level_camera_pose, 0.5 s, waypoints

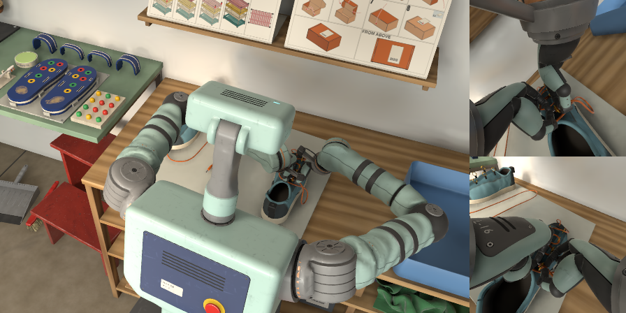R 232 1020 950, -53 83 -18, 26 36 90, 0, tips 15 30 91, 16 47 93, 6 37 53. L 213 1015 961, 10 99 1, -40 5 -91, 0, tips 15 -32 90, 16 -43 91, 6 -38 53. Base. Camera 1123, 4 70 72, 100 -5 0
R558755488447583482526536590000t500500500i500500500m500500500 L553754490510599501460505409000t500500500i500500500m500500500 B500500500

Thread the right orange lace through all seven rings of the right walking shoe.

R558755488447583482526536590005t500497500i499506499m500499507 Lt501493497i501506496
